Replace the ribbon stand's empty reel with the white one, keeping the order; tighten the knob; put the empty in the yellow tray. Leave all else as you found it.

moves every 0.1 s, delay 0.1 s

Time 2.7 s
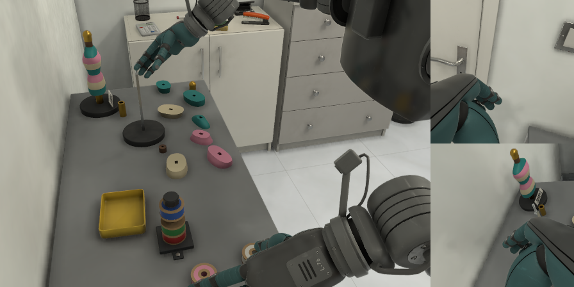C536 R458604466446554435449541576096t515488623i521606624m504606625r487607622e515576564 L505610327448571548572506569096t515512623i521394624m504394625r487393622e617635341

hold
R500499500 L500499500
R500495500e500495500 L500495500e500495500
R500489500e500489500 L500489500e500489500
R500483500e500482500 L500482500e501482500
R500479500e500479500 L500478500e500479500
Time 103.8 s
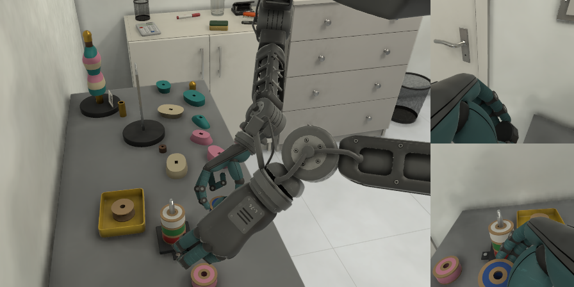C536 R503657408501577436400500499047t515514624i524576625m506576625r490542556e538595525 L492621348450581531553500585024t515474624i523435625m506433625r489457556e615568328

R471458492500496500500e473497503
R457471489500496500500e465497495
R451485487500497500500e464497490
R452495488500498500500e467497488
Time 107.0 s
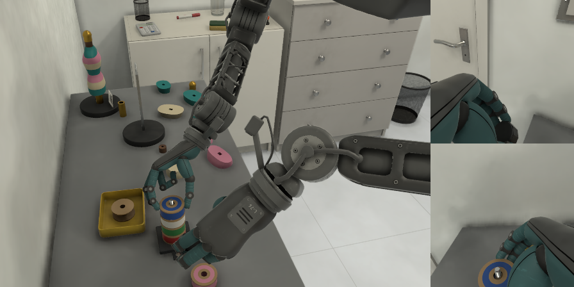C536 R476653401506577436400500491047t515514624i524576625m506576625r490542556e520594519 L492621348450581531553500585024t514473624i523435625m506433625r489457556e615568328

Rt501513499i499493499m500494499r500501500
Rt500504500i500498500m500498500r500501500
Rt500499500i500501500m500501500r500499500
Rt500497500i500504500m500503500r500499500
Rt500495500i500506500m500506500
Rt500490500i500511500m500512500r500499505
Rt500493500i500508500m500509500
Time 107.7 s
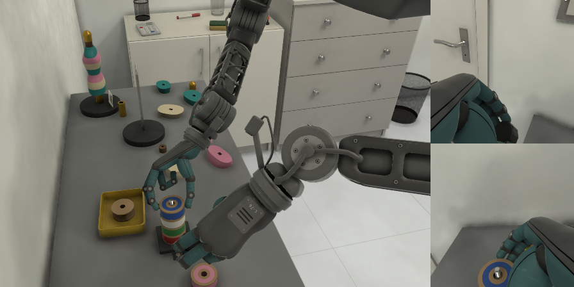C536 R476653401506577436400500491054t515511624i524580625m506579625r490542556e520594519 L492621348450581531553500585024t514473624i523435625m506433625r489457556e615568328

Rt500497500r500499505 Lt504473491i498515495m500513495
Rr500499505
Rr500499505
L499500502
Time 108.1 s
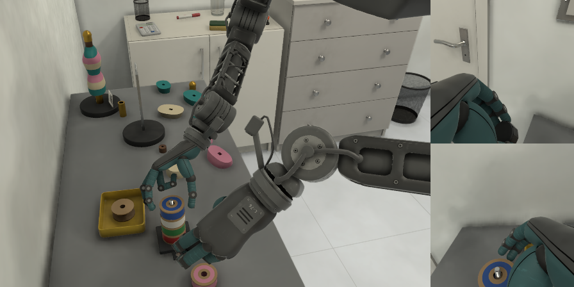C536 R476653401506577436400500491069t515505624i524588625m506588625r490541562e520594519 L492621348450581531553500585025t515474624i523435625m506433625r489457556e615568328

L498502508499498498500
R500498500 L495504516498496495500
R500491501 L492507529496494491500
R499482503 L488509539495492487500
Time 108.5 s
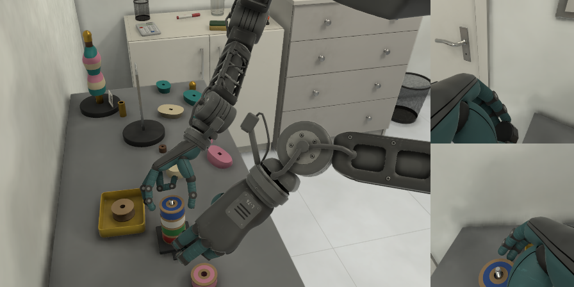C536 R476653401506577436400500491068t515505625i524588625m506588625r490540566e520594519 L491622350452583529551499586025t515474624i523435625m506433625r489457556e613572330

R499471511 L486511548494491485500
R498466523 L484511551494490484500e447543549
R498470537e493482541 L484512552494489484500e443535551
R497478547e495477548 L484512552494489483500
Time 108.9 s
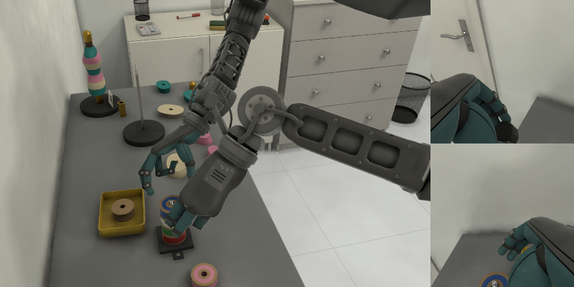C536 R476643405506577436400500491068t515505625i524588625m506588625r490540566e519591525 L486626367466592518540497592025t515474624i523435625m506433625r489457556e597589347

R496485553e498472551 L485512553494490483500
R497488555e501469550 L485513551494490483500
R497489554e502465548 L486513546494490485500
R497489554e503462546 L488514539495491487500
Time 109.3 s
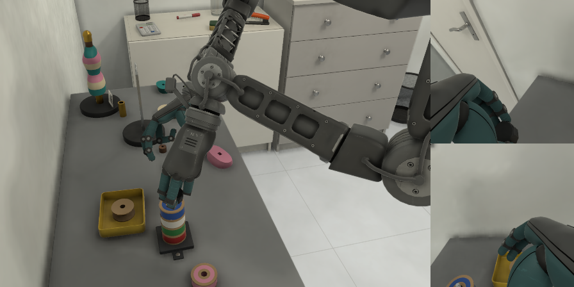C536 R474635425506577436400500491068t515505625i524588625m506588625r490540566e517581544 L480631387486599506526497597025t515474624i523435625m506433625r489457556e574597368

R497489551e502460541 L493516527496494491500
R498491546e502461535 L496519515498497495500
R498493535e502468525 L498520506
R499496523e501478516 L499517502
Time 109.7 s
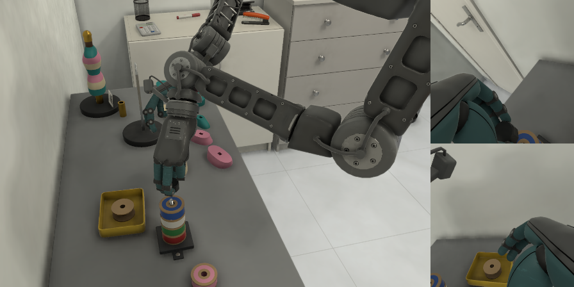C536 R473631445506577436400500491068t515505625i524588625m506588625r490540566e518566561 L477638399499600500517500599025t515474624i523435625m506433625r489457556e561596381

R499499511 L500510500
L500504499
hold
hold
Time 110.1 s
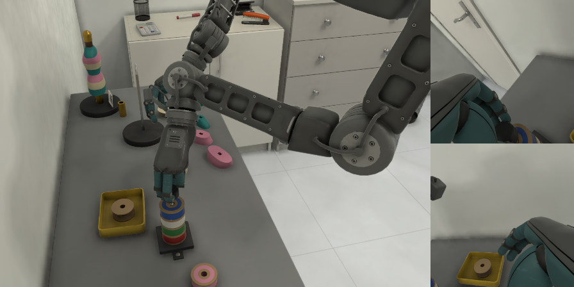C536 R472630452506577436400500491068t515505625i524588625m506588625r490540566e518560565 L477642400499600500516500599025t515474624i523435625m506433625r489457556e561596382

hold
L500501500
L500503500
L500505500
L500505500
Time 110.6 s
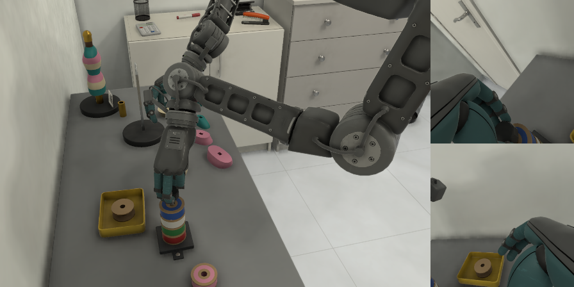C536 R472630452506577436400500491068t515505625i524588625m506588625r490540566e518560565 L477643400499600500516500599025t515474624i523435625m506433625r489457556e562596382

L500505499
L500505500
L500506500
L500505500
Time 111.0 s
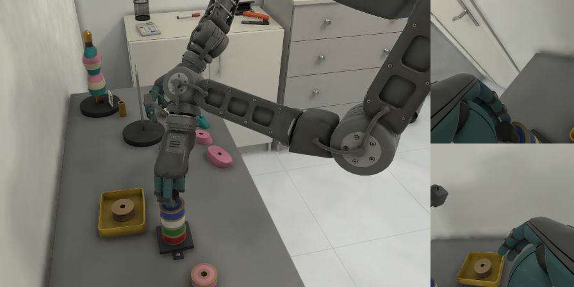C536 R472630451506577436400500491068t515505625i524588625m506588625r490540566e518560565 L477645400499600500516500599025t515474624i523435625m506433625r489457556e562596382

L500504500
L501503500500500499500
L500500500500500500500
hold
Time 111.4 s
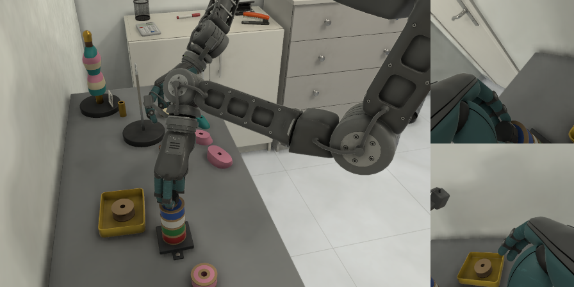C536 R472630451506577436400500491068t515505625i524588625m506588625r490540566e518560565 L476646400500600500516500599024t515474624i523435625m506433625r489457556e562596382

hold
hold
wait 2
L501500500500502499500
L501500500500508499500
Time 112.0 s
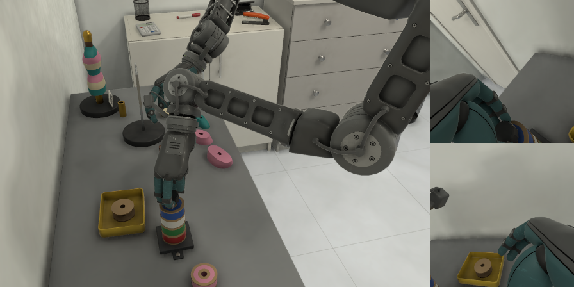C536 R472630451506577436400500491068t515505625i524588625m506588625r490540566e518560565 L476646400499600500517500599024t515474624i523435625m506433625r489457556e562596382

L501500500500517500500
L500500500500533500500
L500500500500548500500e518498448
L501500500499556500500
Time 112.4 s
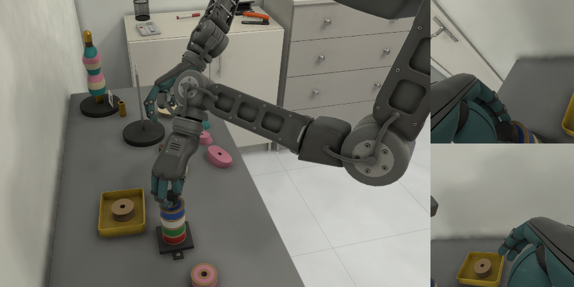C536 R472630452506577436400500491068t515505625i524588625m506588625r490540566e518560565 L477646400500600500547500588024t516474624i523435625m506434625r489457556e565597376

L501500500499558500500
L501500500500557500500e508479436
L501500500500557500500
L501500500500558500500
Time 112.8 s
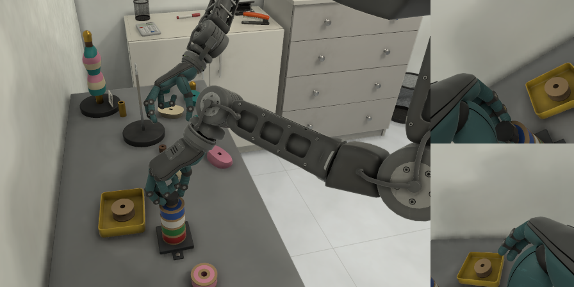C536 R472630452506577436400500491068t515505625i524588625m506588625r490540566e518560565 L477646400500600499596500529025t516474624i523435626m506433625r489457556e571592352

L501500501500557500500
L501500501501554499500e474460455
L501501501501550499500
L501500501501546499500
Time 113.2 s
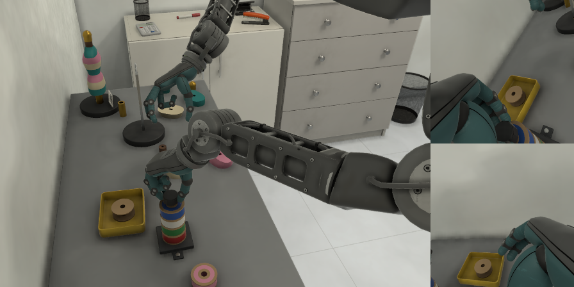C536 R472630451506577436400500491068t515505625i524588625m506588625r490540566e518560565 L477646400500600499589499455024t515473624i523435625m506433625r489457556e566579331

L501500501500543500500
L501501500500540500500
L501501500500540499500
L500501500500541499500
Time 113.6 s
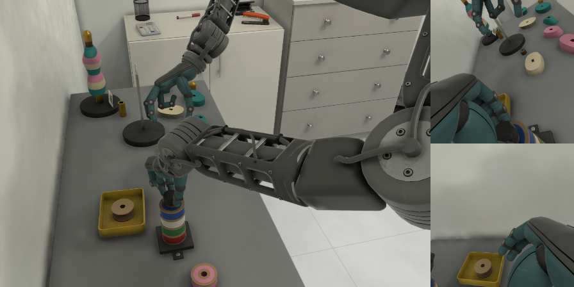C536 R472630451506577436400500491068t515505625i524588625m506588625r490540566e518560565 L477646399500600499550500413024t515474624i523435625m506433625r489457556e552565323

L500501500500544499500
L500501500500549499500
L500501500500554499500e463499529
L500501500500557500500
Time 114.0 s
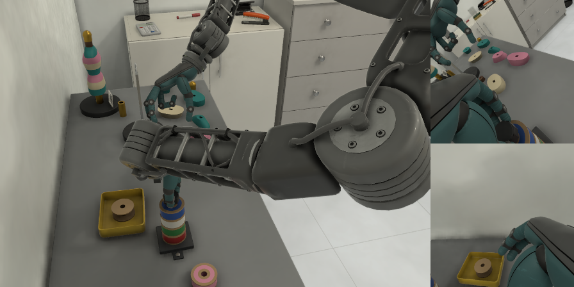C536 R472630451506577436400500491068t515505625i524588625m506588625r490540566e518560565 L477646399500600500489500401024t516474624i523435625m506434625r489457556e541563328

L500501501500558500500t501473490
L499501501499558500500
L499501501499558499500e464491546
L499501501499558500500
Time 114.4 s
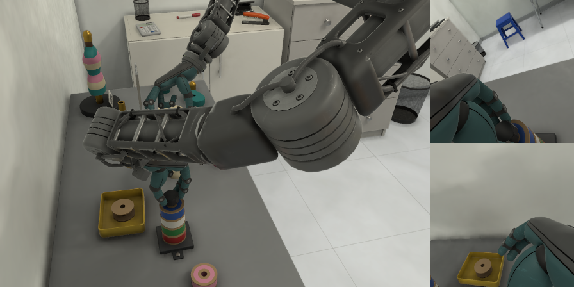C536 R472630451506577436400500491068t515505625i524588625m506588625r490540566e518560565 L477646399499600501422500438024t516474624i523435625m506434625r489457556e526562342

L499501501499558500500
L499501500499558500500
L499501500499554500500e484490526
L500501500499536500500
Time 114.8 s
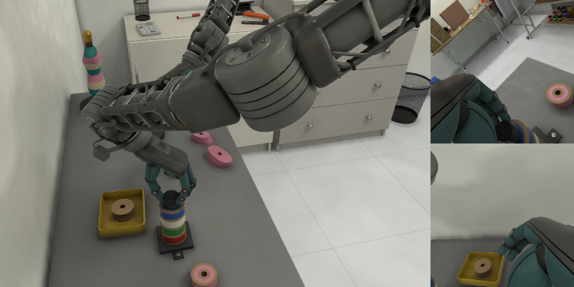C536 R472630451506577436400500491068t515505625i524588625m506588625r490540566e518560565 L477646399500600501401500512024t515474624i523435625m506433625r489457556e515558357

L500501501499516501500
hold
hold
hold
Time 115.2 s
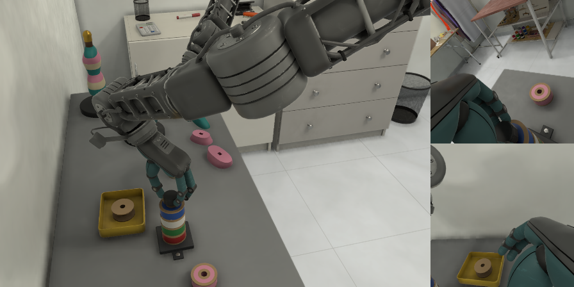C536 R472630451506577436400500491068t515505625i524588625m506588625r490540566e518560565 L477646399500600501406500534024t515474624i523435625m506433625r489457556e513556360

L500501500499499500500t501486497i499508498m500507498
L500501501499498500500t500501500i500501500m500501500
L500501501500496500500t500502500i500498500m500498500
L500501500500492500500t500504500i500496500m500496500
L500501500500474501500t500509500i500489500m500490500r500501502
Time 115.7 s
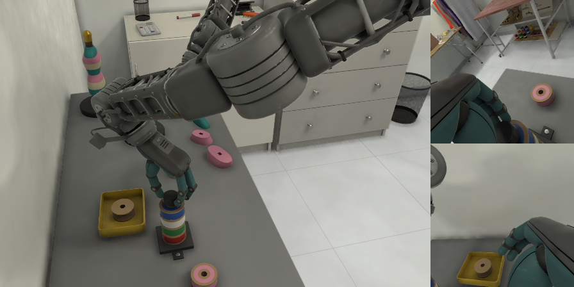C536 R472630451506577436400500491068t515505625i524588625m506588625r490540566e518560565 L477646399500600500405500530029t515476624i524433626m506431626r489457556e513556361

L501501501500455501500i500489500m500489500r500501505
L501500499501444500500t500505500i500493500m500494500e517509471
L501500500501442500500r501501505
L500499501501442500500r501501505
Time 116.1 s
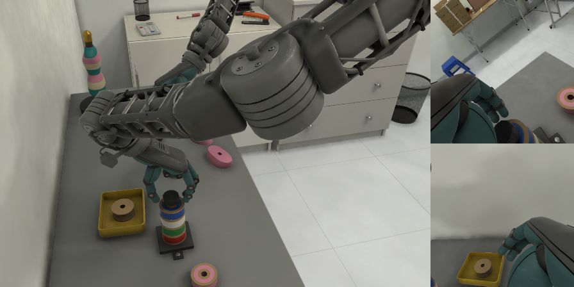C536 R472630451506577436400500491068t515505625i524588625m506588625r490540566e518560565 L477646399500600500404500471047t514484624i524423626m506422626r489458560e517559354

L501500501501442500500m500501500e532509457
L501500500501442500500r500501503
L501500501501442500500
L501499501501442501500e540502462
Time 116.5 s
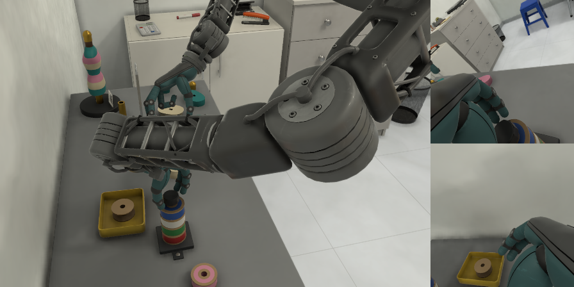C536 R472630451506577436400500491068t515505625i524588625m506588625r490540566e518560565 L477646399500600499455500411046t514484624i524423626m506423626r490459565e529562338

L502499502501444501500
L502499501501451501500
L502500502501458501500
L500500502501462501500e523505489
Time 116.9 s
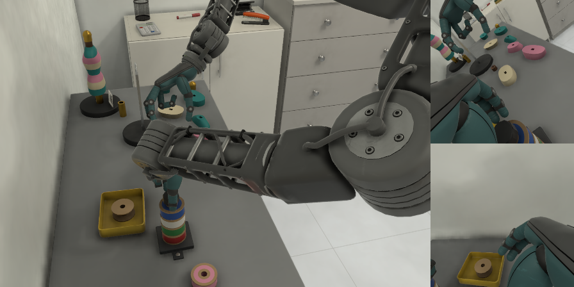C536 R473630451506577436400500491068t515505625i524588625m506588625r490540566e518560565 L478646399500600499525499403046t515484624i524423626m506423626r490460566e544562326

L501500501501462500500
L501500501501462500500
L500499501501462500500
L499500501500458500500
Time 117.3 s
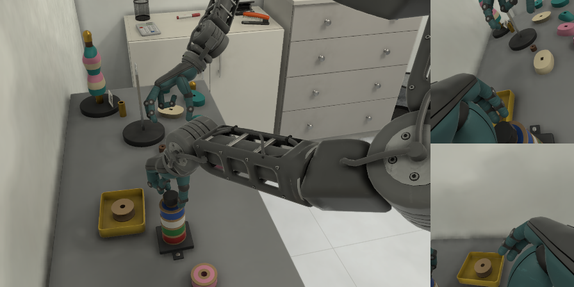C536 R472630451506577436400500491068t515505625i524588625m506588625r490540566e518560565 L478646400501600500570500429046t515484624i524423626m506423626r490460566e553566323

L499500500500452500500
L499500500500447501500
L499500499500443501500
L499500499500441501500e514537553
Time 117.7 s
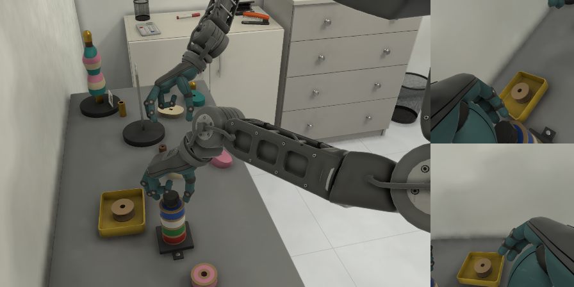C536 R473630451506577436400500491068t515505625i524588625m506588625r490540566e518560565 L477646400500600501599500487046t515484624i524423626m506423626r490460566e566580332

L499500500499441500500
L499500500499441500500
L499500501500441499500e489520566
L500501501500441499500
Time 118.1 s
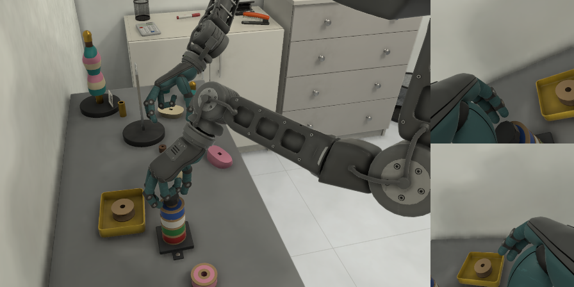C536 R472630451506577436400500491068t515505625i524588625m506588625r490540566e518560565 L477646400500600501578500563046t515484624i524423626m506423626r490460566e569593354

L499500500499441499500
L501501502499454499500
L501500503499475499500
hold
